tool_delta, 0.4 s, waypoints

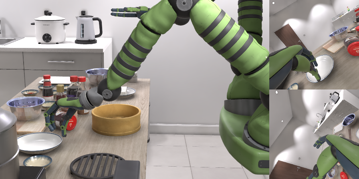R -60 97 1614, -92 -9 -38, -39 14 91, 118, tips 15 -28 141, 23 110 144, 6 110 144. L -262 486 1269, -39 91 9, 89 40 -20, 29, tips 15 -19 147, 23 -63 144, 6 -63 144. Camera 561, 0 26 97, 100 0 0

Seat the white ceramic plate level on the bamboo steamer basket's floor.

R500500500500500500500 L498523541500500500501t500500499i500500500m500500500
